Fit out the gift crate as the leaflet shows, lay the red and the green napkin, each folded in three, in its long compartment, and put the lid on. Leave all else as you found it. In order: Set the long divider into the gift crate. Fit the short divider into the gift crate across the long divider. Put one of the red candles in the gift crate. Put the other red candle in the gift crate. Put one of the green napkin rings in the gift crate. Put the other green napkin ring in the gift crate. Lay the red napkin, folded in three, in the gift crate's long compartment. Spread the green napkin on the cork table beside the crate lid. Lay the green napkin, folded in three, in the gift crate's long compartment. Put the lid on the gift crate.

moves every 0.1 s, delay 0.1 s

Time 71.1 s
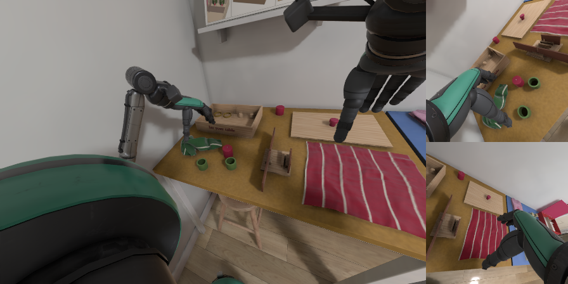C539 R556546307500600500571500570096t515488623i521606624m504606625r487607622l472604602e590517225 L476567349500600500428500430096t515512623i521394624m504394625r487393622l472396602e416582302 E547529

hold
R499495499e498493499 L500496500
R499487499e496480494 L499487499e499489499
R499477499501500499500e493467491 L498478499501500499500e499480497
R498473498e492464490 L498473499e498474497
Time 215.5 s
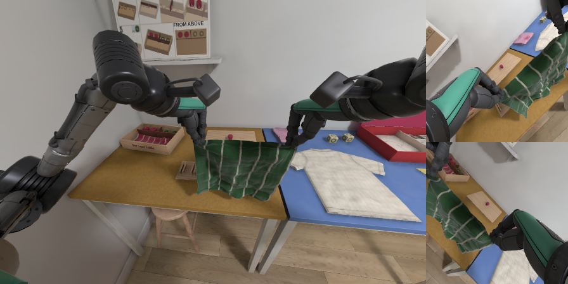C536 R545553317497599514483486598000t515542624i524548625m505547625r490543556l478542551e615547246 L489552324505599513460514410000t515459625i523453625m505452626r490457556l478458551e407557295 E514526

hold
hold
hold
hold
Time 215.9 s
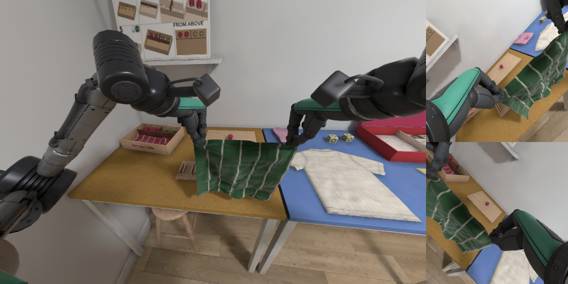C536 R545553317497599514483486598000t515542624i524548625m505547625r490543556l478542551e615547246 L489552324505599513460514410000t515459625i523453625m505452626r490457556l478458551e407557295 E514526

hold
hold
hold
hold
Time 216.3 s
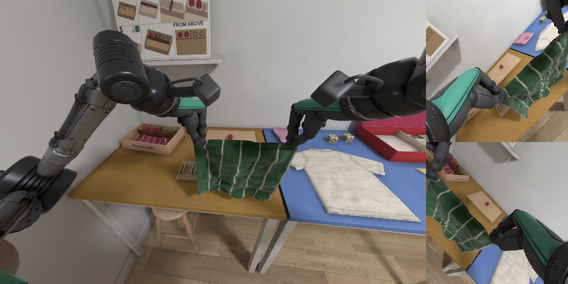C536 R545553317497599514483486598000t515542624i524548625m505547625r490543556l478542551e615547246 L489552324505599513460514410000t515459625i523453625m505452626r490457556l478458551e407557295 E514526

hold
hold
hold
hold
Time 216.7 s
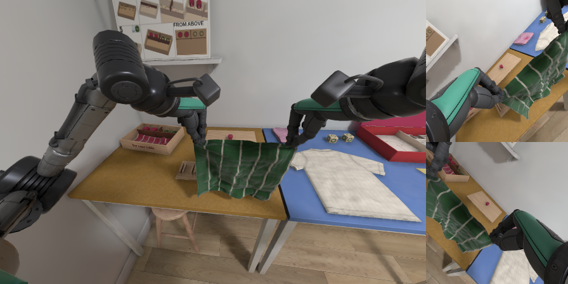C536 R545553317497599514483486598000t515542624i524548625m505547625r490543556l478542551e615547246 L489552324505599513460514410000t515459625i523453625m505452626r490457556l478458551e407557295 E514526

hold
hold
R499510496 L499510497
R499520495 L499521495
R500525500 L500525500501500500500
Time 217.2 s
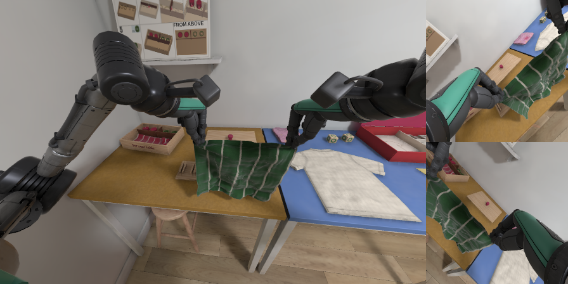C536 R545554317497599514483486598000t515542624i524548625m505547625r490543556l478542551e615548246 L489554324505599513460514410000t515459625i523453625m505452626r490457556l478458551e406558294 E514526

R502524508 L501523508
R503521518501500500500 L501520518501500500500
R503517525502500500500 L502518525501499499500
R503516528502500500500e495505506 L503516529502499499500
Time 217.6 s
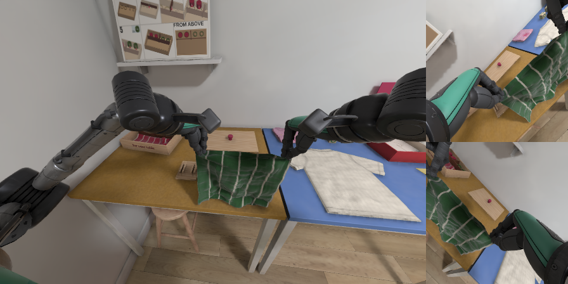C536 R546564320497599514483485597000t515542624i524548625m505547625r490543556l478542551e616552244 L490564327506599514459515410000t515459625i523453625m505452626r490457556l478458551e403562291 E514526

R504516529502500500500 L503516529502500499500
R504517530503500500500 L503517529502500499500
R504519530 L503519530502500499500
R504520531503500500500 L503520531503500499500
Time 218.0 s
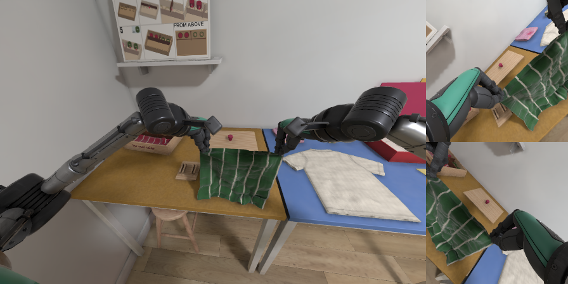C536 R547571332497599517483483597000t515542624i524548625m505547625r490543556l478542551e613555247 L491571339507599515460517410000t515459625i523453625m505452625r490457556l478458551e403565289 E514526

R504521531503500501500 L503521532503500499500
R504523531503500501500 L503522532503500499500
R504523531504501500500 L503523531503500499500e505506500
R505523530504501500500 L503524531503500498500e505506500
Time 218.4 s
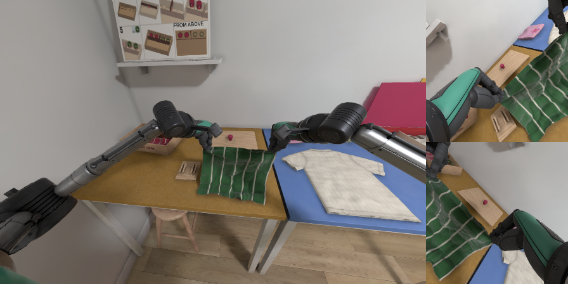C536 R548579343496598519482480596000t515542624i524548625m505547625r490543556l478542551e609560250 L492579350508598518460520410000t515459625i523453625m505452625r490457556l478458551e405569289 E514526

R504524529504500501500 L503525530504499498500e506508500
R504526529504500501500 L503526529504499498500
R504528528 L503527527503500499500
R504528526504501500500 L502528527503500499500
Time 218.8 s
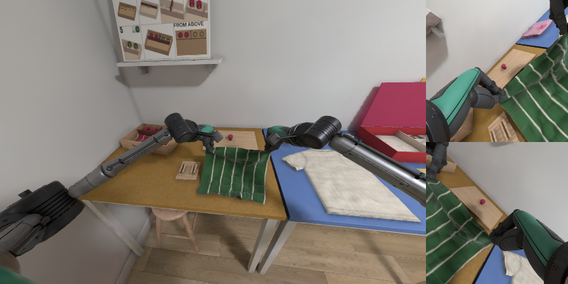C536 R550591357495597524483475595000t515542624i524548625m505546625r490543556l478542551e605564254 L494591364510597523461525411000t515459625i523453624m505452625r490457556l478458551e408572289 E514526

R503529525504500500500e488508508 L502529526504500498500
R503529524504500501500 L502529524
R503526524 L502528523503499499500
R503525522502501500500 L502525523
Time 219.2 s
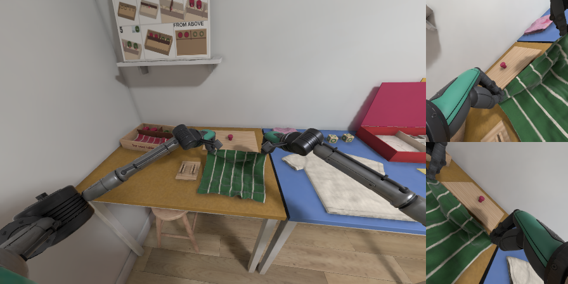C536 R552603368495596528483471594000t515542625i524548625m505546625r490543556l478542551e599568257 L495603375512596526461528413000t515459625i523453624m505452625r490457556l478458551e412576289 E514526

R503522521502501500500 L502523522
R503521520 L502521520501500499500
R503519519 L502519519
R502517518 L502517518
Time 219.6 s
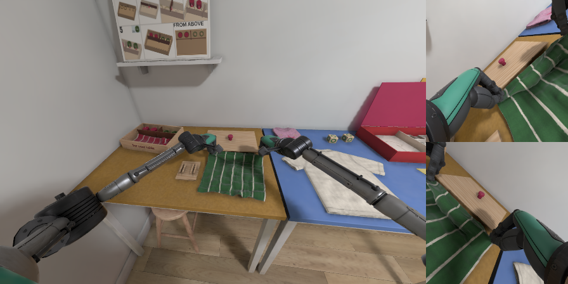C536 R553613377495595530484470594000t515541625i524548625m505546625r490543556l478542551e592570262 L496613383512595528461530413000t515459625i523453624m505452625r490457556l478458551e418578291 E514526

R502515516 L502515516
R502508510 L501509510
R501502503
hold
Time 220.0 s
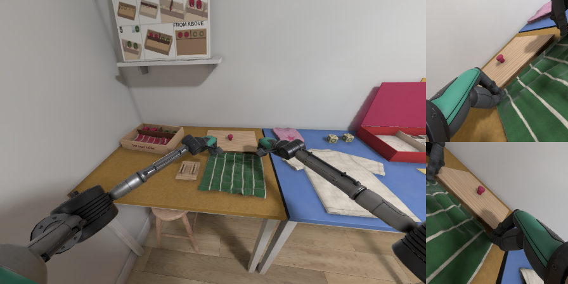C536 R553619383495595530483470594000t515541625i524548625m505546625r490543556l478542551e586570266 L497619390512595528461531413000t515459625i523453624m505452625r490457556l478458551e423579292 E514526

hold
hold
hold
Rt503524489i496489495m500492494r499499501l500499501 Lt503475489i497510496m500510494l500500501
Rt501511495i500502500m501501497r500497503l501498502 Lt502488495i499499500m501500497r500501502l501502502
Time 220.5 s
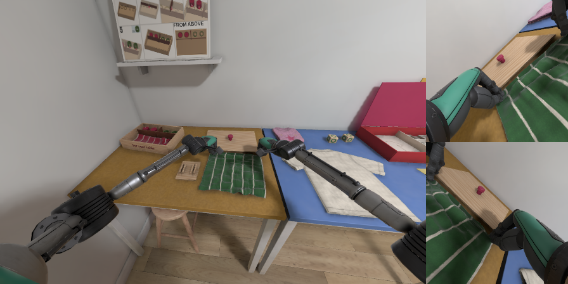C536 R553619383495595530484469594000t515541625i523548625m505546625r490543556l478542551e586570266 L497619390512595528461531413000t515459625i523453624m505452625r490457556l478458551e423579292 E514526

Rt500496499i501510501m502512500r500497505l501499505 Lt500504499i501489501m502490500r500502505l500501504
Rt500489500i502513500m502516501r500498509l501499505 Lt499510500i500486501m502486500r500502509l500502505
Rt500487501i500513500m501515502l500499504 Lt499513500i500485500m501487500l500501504
Rt500491501i500507500m500508501l500500502 Li499492500m500493501l500500502
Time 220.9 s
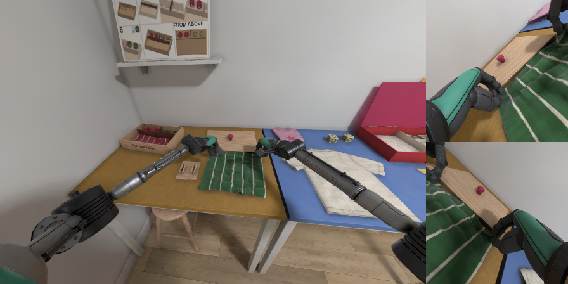C536 R554619383495595530484469594008t515536624i524558625m506559625r490540563l479540556e586571266 L497619390512595528461531413007t515464624i525442626m506441625r490460563l478460556e423579292 E514526

Rt500497500i500502500m500502500l500500502 Lt500503500i499498499m500498500r500500502l501500502
Rm500499500 Li499502500
Rt500501500 Lm500501500l500500502
Ri500499500l500500501 Ll500500502
R499494501499500500500 L501495500499500500500
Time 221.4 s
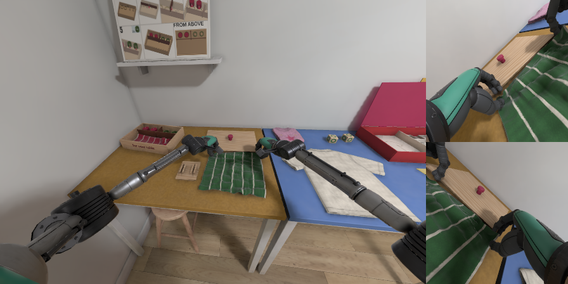C536 R554619383495595530484469594017t515531624i524563626m507563626r490540566l478540558e586571266 L497619390512595528461531413017t515469624i523438626m506437625r490460566l478460558e423579292 E514526

R499485502498499500500 L501486501498499501500
R498478499496499499500l501499501 L501478499496498501500
R497476493494499499500 L500475494494497502500
R494483481492499498500e513490497 L497481483493496503500e493491503
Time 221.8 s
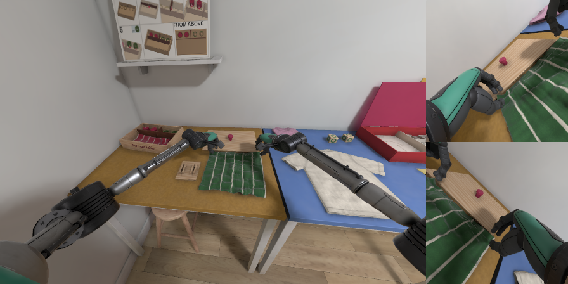C536 R553613383495596526483473595016t515531624i524562626m507563626r490540566l478539559e586568267 L497613389511596525463527411016t515469624i523438626m506438625r490460566l478461560e424577294 E514526

R490494466491499498500e520496489 L494492468492495503500e485496496
R487503456491498498500e522502483 L492502457491495503500
R487506453491498499500e521504482 L491505453491495503500
R487506454491499499500 L491505454491495503500
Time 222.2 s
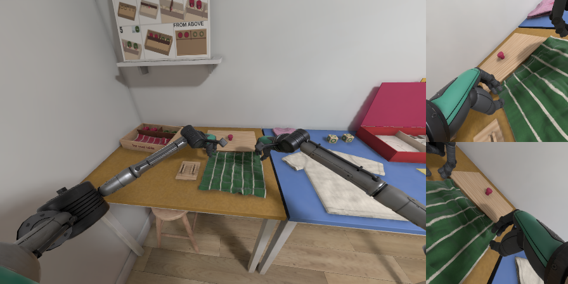C536 R549611368498599515480485597016t515531624i524562626m507563626r490540566l479539560e593566263 L495611376505599514468515406016t515469624i523438626m506438625r490460566l478461560e419576293 E514526

R488506456491499498500 L491506457491496503500
R489505463492499498500 L493504465492496503500
R493504474494499499500 L495503475494497502500
R496503486496499500500 L497502486
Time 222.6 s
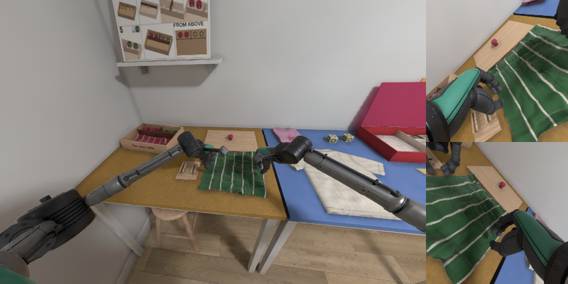C536 R545613351500600504479496598016t515531624i524562626m507563626r490540566l479539560e599567257 L491612359501600504474504403016t515469624i523438626m506438625r490460566l478461560e412577288 E514526

R498501494
L500500499
R500500500
hold
hold
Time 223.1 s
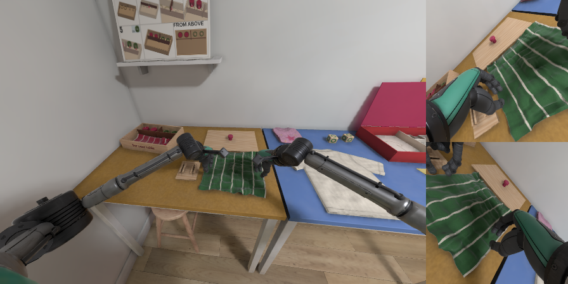C536 R544614349500600502479498598016t515531624i524562626m507563626r490540566l479539560e600568256 L490613357501600502475502403016t515469624i523438626m506438625r490460566l478461560e411577287 E514526

R500509500t500497500i500503500m500502500 L499509499t500503500i500497500m500497500
R500518499t500492500i500508500m500508500 L499517498t500508500i500491500m500491500
R499520499t500490500i500510500m500509500 L499519498t500509500i500490500m500491500
R499515500t500493500i500507500 L500514499
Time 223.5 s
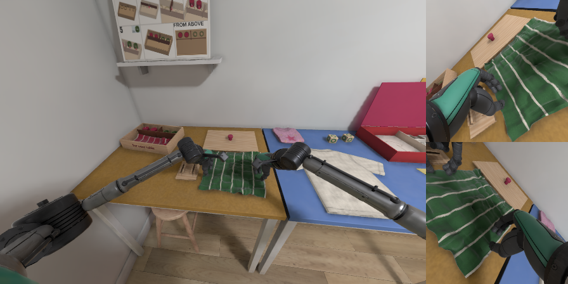C536 R544618348500600502479498598025t515527624i524567626m507567626r490540566l479539560e600569256 L490617356501600502475502403026t515474624i523433626m506432625r490460566l478461560e411578287 E514526

R500508500 L500508500
Lm500499500
Rt500499500 L500500500
hold
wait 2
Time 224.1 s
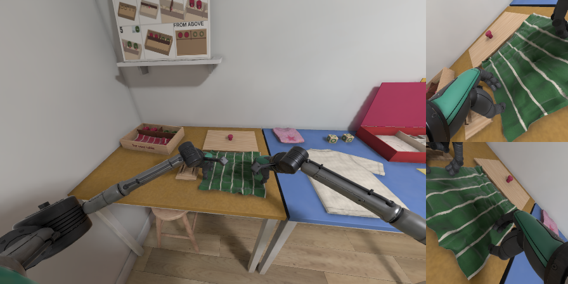C536 R544621349500600502478498598035t515522624i524572626m507572626r490540566l479539560e599571256 L490620356501600502475502403036t515479624i523428626m506428625r490460566l478461560e411580286 E514526

L500501500
Rt500498501 L500502500
L500502500
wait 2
R500502501t500503500i500497500m500496500 L501502502t500498500i500504500m500503500
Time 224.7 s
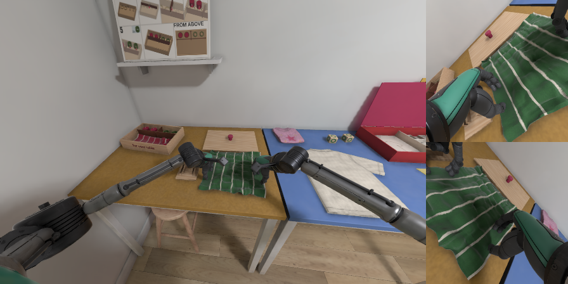C536 R544621349500600502478498598035t515522625i524572626m507572626r490540566l479539560e599571256 L490621356501600502475502403036t515478624i523428626m506428625r490460566l478461560e411580286 E514526

R500502502t500506500i500494500m500494500 L501502503t500495500i500506500m500505500
R500502503 L501502503i500506500m500505500
R500502504t500506500i500494500m500494500 L501502504i500506500m500505500
R499502504t500506500i500494500m500494500 L501503505t501496500i500506500m500505500
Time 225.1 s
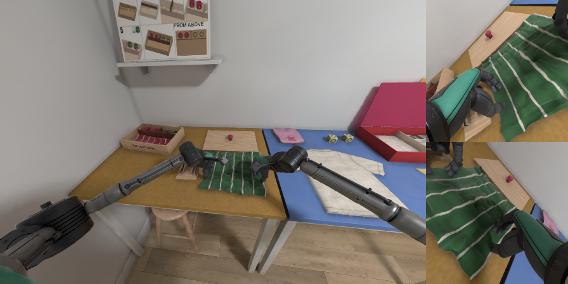C536 R544621350500600502478498598025t515527625i524567626m507566626r490540566l479539560e599571256 L491621357501600502475502403028t514476624i523433626m506433625r490460566l478461560e411580286 E514526

R499502504i500494500m500494500 L501503504t501495500i500506500m500505500
R500502504t500505500i500494500m500494500 L501503504i500506500m500505500
R500502504t500506500i500494500m500494500 L501503504t500494500i500506500m500505500
R499502504t500506500i500494500m500494500 L501503504t500494500i500507500m500505500
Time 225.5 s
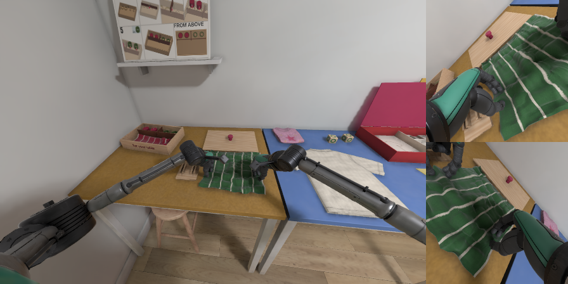C536 R543621351500600502479498598012t515532625i524559626m507559626r490540566l479539560e598571257 L491621359501600502475502403018t515474625i523441626m506439625r490460566l478461560e413580287 E514526

R499502504t500506500i500494500m500494500 L501503504t500494500i500507500m500505500
R500503504t500506499i500493499m500494499 L501504504t501493499i500507499m500505500
R500503504t500506499i500493499m500494499 L501504504t501492500i500507499m500505500
Rt500506500i499494499m500494500 Li500506499m500505500
